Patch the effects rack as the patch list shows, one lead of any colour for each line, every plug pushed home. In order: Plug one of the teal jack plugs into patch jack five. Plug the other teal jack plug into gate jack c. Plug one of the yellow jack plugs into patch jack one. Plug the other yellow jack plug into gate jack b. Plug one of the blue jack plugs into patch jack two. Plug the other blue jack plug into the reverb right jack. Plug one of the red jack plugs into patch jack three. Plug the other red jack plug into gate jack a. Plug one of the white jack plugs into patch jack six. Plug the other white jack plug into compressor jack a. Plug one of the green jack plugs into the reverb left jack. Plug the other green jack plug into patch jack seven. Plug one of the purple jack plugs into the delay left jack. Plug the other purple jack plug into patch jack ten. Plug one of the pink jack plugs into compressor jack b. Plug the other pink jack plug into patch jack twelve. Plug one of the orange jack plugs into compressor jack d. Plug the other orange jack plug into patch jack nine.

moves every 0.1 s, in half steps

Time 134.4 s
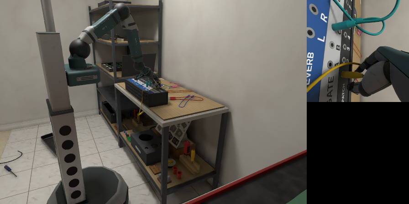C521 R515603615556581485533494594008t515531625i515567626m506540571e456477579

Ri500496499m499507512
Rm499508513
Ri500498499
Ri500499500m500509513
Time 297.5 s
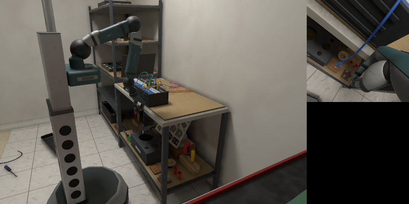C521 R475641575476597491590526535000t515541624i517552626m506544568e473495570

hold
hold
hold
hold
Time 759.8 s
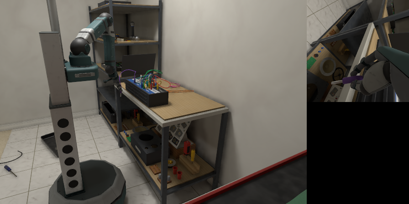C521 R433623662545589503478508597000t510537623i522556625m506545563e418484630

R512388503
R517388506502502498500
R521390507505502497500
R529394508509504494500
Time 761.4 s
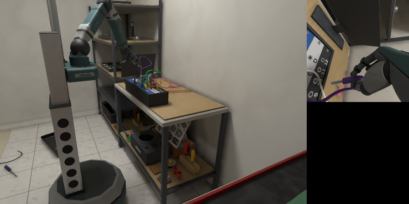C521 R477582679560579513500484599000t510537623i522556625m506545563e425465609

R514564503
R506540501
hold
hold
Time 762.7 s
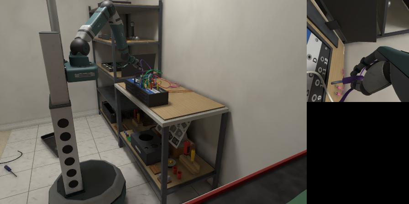C521 R479586680561577519505472596000t510537623i522556625m506545563e428470612

R502516498522508501500
R500530498514504501500
R500536498
R500526500
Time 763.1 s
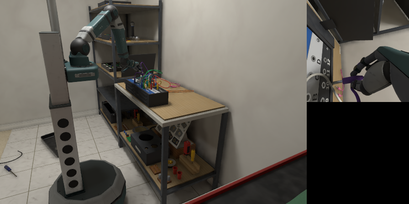C521 R479592680561575525508462592000t510537623i522556625m506545563e432476616

R500510500
hold
hold
R502508500
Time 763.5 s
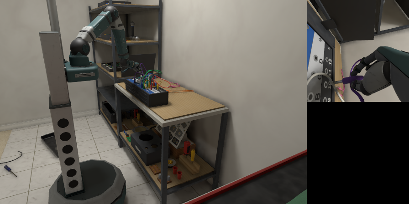C521 R479592680561575525508462592000t510537623i522556625m506545563e432477617

R502516500
R500518500
R500516500
R500516498
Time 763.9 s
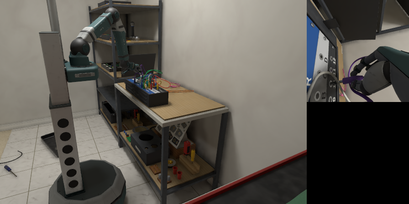C521 R479596680561575525508462592000t510537623i522556625m506545563e433480619

R500514498
R500510500
hold
R500500500500500500500
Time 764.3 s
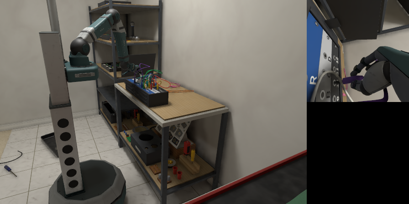C521 R479597680561575525508462592000t510538623i522556625m506545563e434482620

hold
hold
hold
hold
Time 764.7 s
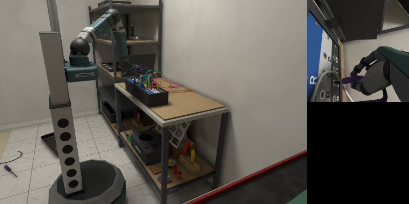C521 R479597680561575525508462592000t510538623i522556625m506545563e434482620

hold
R500500500
R500504500t508528488i498476488
R500508500t508529487i499475487
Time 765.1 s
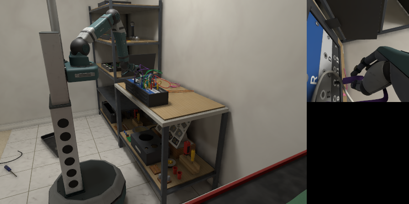C521 R479598680561575525508462592000t509538623i520557625m506545563e434482620

R500510500i500474487
R502512498t510529487i502473486
R502514498
hold
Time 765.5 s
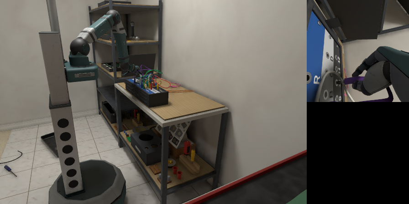C521 R479599680562575525508462592000t507538623i517557625m506545563e435483621

hold
hold
hold
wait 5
R500510500
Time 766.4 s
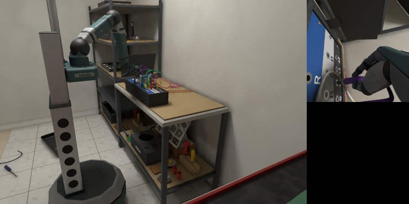C521 R479599680562574526508462592000t507539623i518557625m506545563e435483621

R500510498
R499510496
R498506498
R498504500
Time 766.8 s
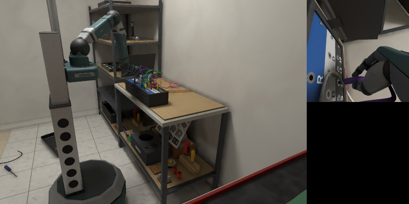C521 R479600680561575525508462592000t507538623i518557625m506545563e435484621

R502504502
R504504501
hold
hold
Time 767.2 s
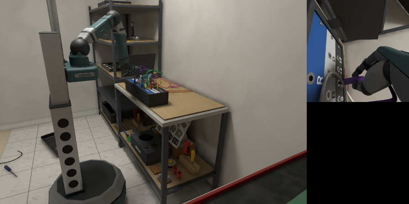C521 R479600680561575525508462592000t507538623i518557625m506545563e435484621

hold
hold
hold
R502500500
R500500500t509524490i502477489
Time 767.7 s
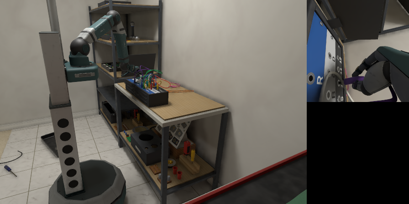C521 R479600680561575525508462592000t507538623i518557625m506545563e435484621

Rt503508497i500492497
Rt500499500i500501500
Rt500497500i499503500
Rt501497500i500504500
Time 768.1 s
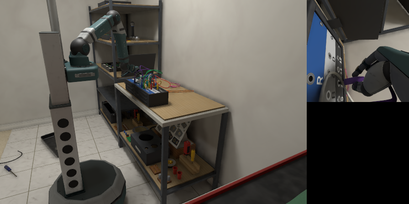C521 R479600680561575525508462592001t506536623i518559625m506545563e435484621

Rt501498500
hold
Rt501497500i499500500m500500502
R500496500t504497501m500499506
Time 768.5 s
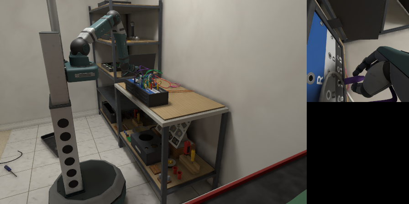C521 R479600680561575525508462592005t507534623i518562625m506545563e435484621

R500482500498500500500t506497501i498500500m500498507
R500466500496498501500t505499501m500500503
R498466500489498502500m500500503
R500476500484496501500t502500500m500501505
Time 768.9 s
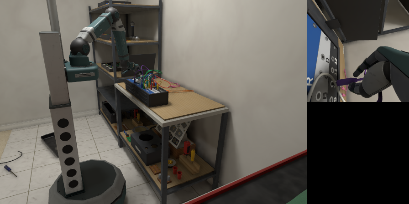C521 R479595680561576523507466594007t513531624i516562625m506544568e433479618

R502484500479494502500t502500500m500501505
R502488502477494501500m500500505
R500490502477492503500i499501500m500500505
R500490502477492503500
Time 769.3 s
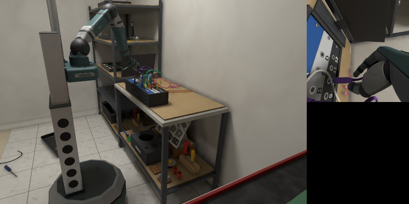C521 R479593680559579514503481598007t514531624i516562625m506543575e430473615

R502490502477492503500
R502490502479492504500
R500494500
R500498500496498501500
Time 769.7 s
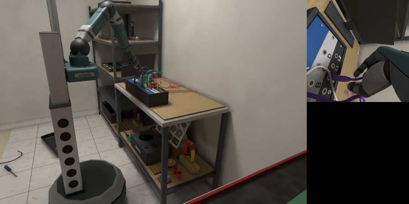C521 R479591680557582506499494600007t515531624i515563625m506543577e428470613

hold
R500500500t501504500i501496500m500500498
hold
Rm500500498
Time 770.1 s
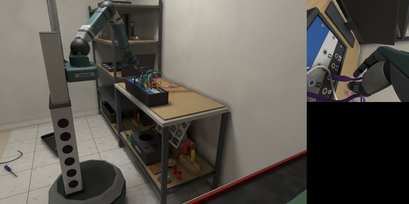C521 R479591680557582505498495600003t515534624i516560625m506544575e428470613

Rt500503500i500496500
Rt500503500
Rt500503500i500496500
Rt500503500i501496500
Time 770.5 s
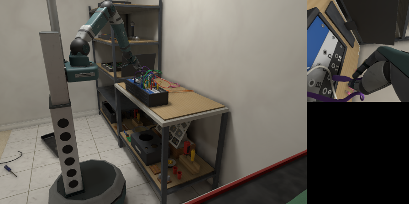C521 R479591680557582506498494600000t515537624i516557625m506543575e428470613

Rt500503500i501496500
Rt500503500i501495500
Rt499504500i500495499
Rt500505500i501494499
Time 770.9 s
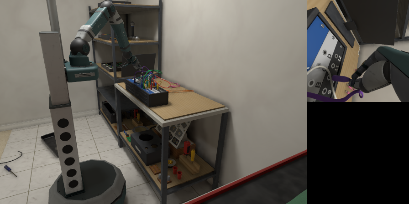C521 R479591680557582506498494600000t515538625i516554626m506543575e428470613

Rt500506500i500498499
Rt500507499
hold
Rt502515494i503484494m500500498
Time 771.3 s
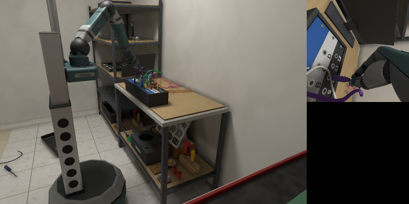C521 R479591680557582506498494600000t515540626i516554626m506543575e428470613

Rt503528487i505471486m500500497
Rt505538479i508462478m500500497
R502508500t505540480i506465478m500500497
R502512500m500500497
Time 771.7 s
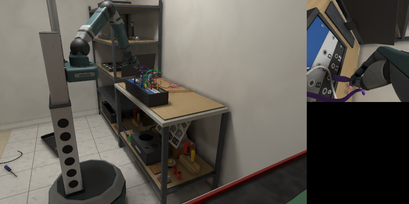C521 R479591680557582506498494600000t514541625i517550625m506544571e428470613

R502516498m500500497
R502520498m500500497
R504522499m500500497
R506524499m500500497
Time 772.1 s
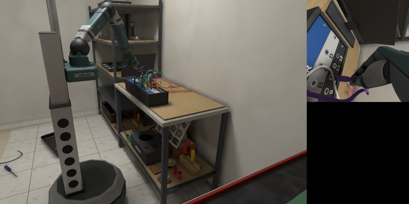C521 R479593680558581506498494600000t514542625i517551626m506544568e429472614

Ri508463477m500500497
Rm500500497
hold
Rm500501498
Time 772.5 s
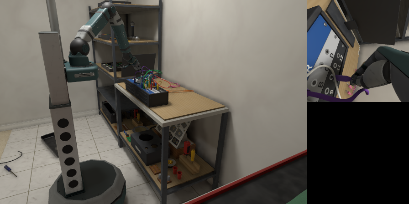C521 R479593680558581506498494600000t513543625i516552626m506544564e429472614

hold
hold
hold
hold
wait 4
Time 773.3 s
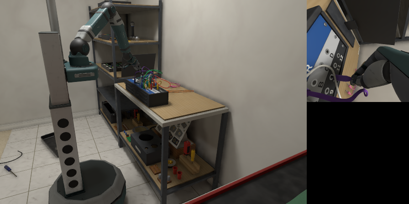C521 R479593680558581506498494600000t513543625i516552626m506545563e429472614

hold
hold
hold
hold
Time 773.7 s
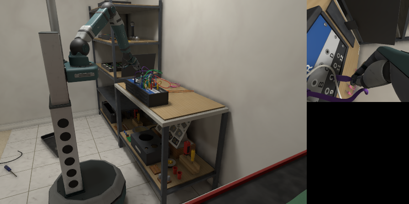C521 R479593680558581506498494600000t513543625i516552626m506545563e429472614

hold
hold
hold
R504524499
R506530499
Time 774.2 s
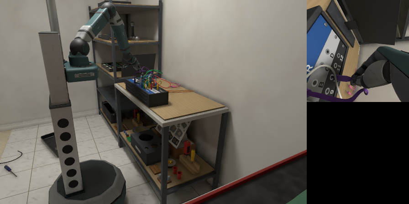C521 R479593680558581506498493600000t513543625i516552626m506545563e429472614

R506534499497502503500
R506540499
R504544499
R504548499
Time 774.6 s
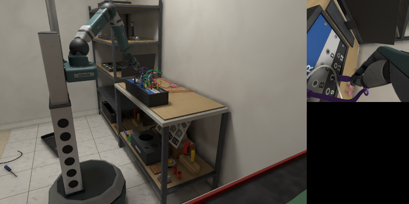C521 R479594680559581507499492600000t513543625i516552626m506545563e430473615

hold
R508540502
hold
hold
hold
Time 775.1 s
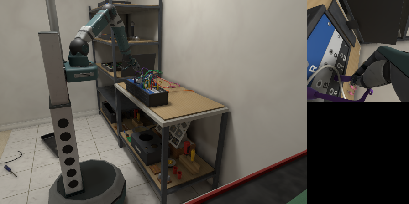C521 R479596679558581507499493600000t513543625i516552626m506545563e430474616

R502518500
R500506500495500503500i508463478
R502506500t506526487i506473485m500500502
R502508500498500502500t503505496i501494496m500500506
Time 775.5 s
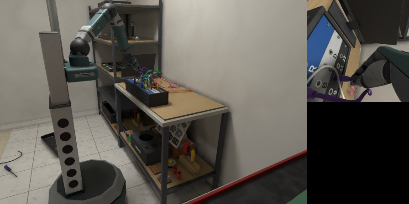C521 R479595679558581506498494600000t513543625i516552626m506545563e430473615

Rt503490499i499511500m500497509
Rt502487500m500499509
Rt502487500i498512500m500500507
Rt501493501i499508500m500501504
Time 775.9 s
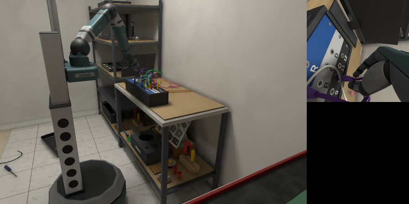C521 R479596679557582505498495600006t515532624i516562625m506543573e430474615

Rt500498500i500502500m499501504
Rt500501500i500499500
hold
Rt500501500i500498500m500501500
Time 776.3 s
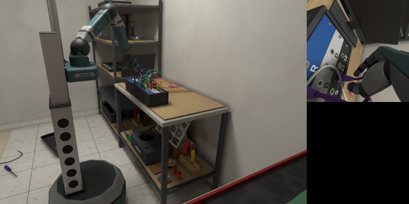C521 R479596679557582505498495600008t515531624i515564625m506544577e430474615

Rm500500499
hold
Rm500499499
hold
Rm500500499
hold
Rm501500499
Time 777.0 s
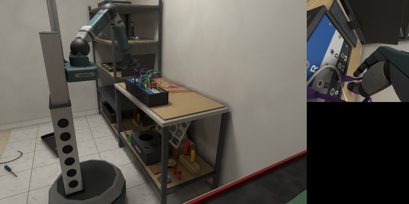C521 R479596679557582505498495600007t515531624i516562625m506544575e430474615

R498488500t500499500i500501500
R492466498500498500500
R484446501
R475438501500496500500
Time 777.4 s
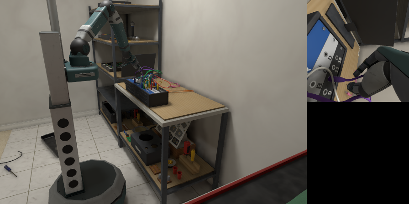C521 R477590679557582506497494600008t515530624i516563625m507544574e427469612

R466438505500496502500
R455436511501496506500m499500500
R442440522499498512500
R431446536500500520500
